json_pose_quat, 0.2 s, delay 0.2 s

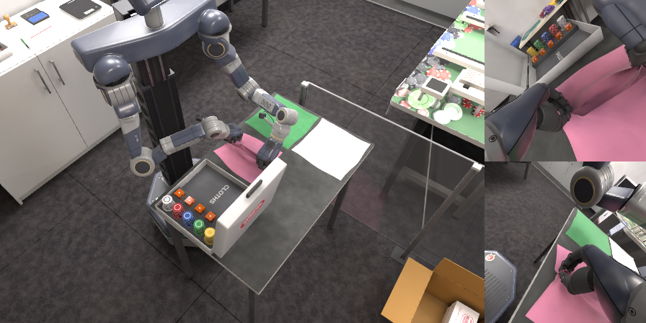R 244 137 17, -1 1 -100, -18 98 1, 0, tips 17 47 120, 23 59 125, 7 57 124, -10 43 56, -22 42 51. L 433 169 18, 0 0 -100, -18 98 0, 0, tips 16 -47 121, 23 -57 125, 5 -56 124, -10 -43 56, -22 -42 51. Base. Camera 1118 -474 1284, -48 37 -80, 63 78 -2
{"right": {"position": [0.244, 0.137, 0.017], "rotation": [0.003, 0.091, -0.996, -0.005], "gripper": 0.000, "thumb": [0.017, 0.047, 0.120], "index": [0.023, 0.059, 0.125], "middle": [0.007, 0.057, 0.124], "ring": [-0.010, 0.043, 0.056], "little": [-0.022, 0.042, 0.051]}, "left": {"position": [0.433, 0.169, 0.018], "rotation": [0.000, -0.091, 0.996, 0.000], "gripper": 0.000, "thumb": [0.016, -0.047, 0.121], "index": [0.023, -0.057, 0.125], "middle": [0.005, -0.056, 0.124], "ring": [-0.010, -0.043, 0.056], "little": [-0.022, -0.042, 0.051]}, "base": [0.000, 0.000, 0.000]}

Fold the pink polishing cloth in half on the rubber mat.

{"right": {"position": [0.243, 0.139, 0.033], "rotation": [0.002, 0.092, -0.996, 0.000], "thumb": [0.018, 0.066, 0.111], "index": [0.021, 0.046, 0.119], "middle": [0.006, 0.046, 0.118], "ring": [-0.011, 0.043, 0.056], "little": [-0.021, 0.041, 0.051]}, "left": {"position": [0.433, 0.172, 0.035], "rotation": [0.001, -0.092, 0.996, 0.000], "thumb": [0.019, -0.069, 0.110], "index": [0.021, -0.045, 0.120], "middle": [0.005, -0.043, 0.118], "ring": [-0.010, -0.042, 0.056]}}
